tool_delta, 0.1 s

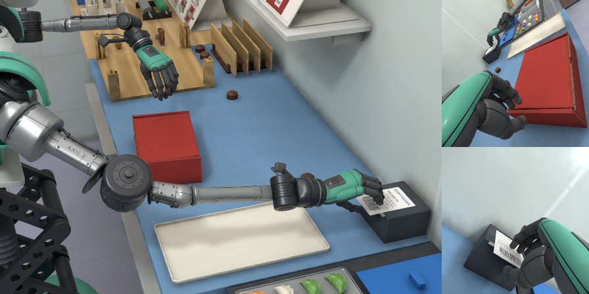R 315 891 1181, 62 76 19, 73 -65 23, 30, tips 15 24 124, 21 70 125, 4 70 125, -12 70 122, -27 72 109. L -183 846 1623, 16 97 -18, -61 24 76, 19, tips 15 -30 124, 21 -64 125, 4 -64 125, -13 -64 122, -27 -67 109. Base. Camera 975, -1 53 85, 100 1 0

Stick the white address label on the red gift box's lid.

R499499505501500500501t500500500m500499500r500500500l500500500 L500500500500500500501t500501500i500500500m500501500r500500500l500500500 B500500500
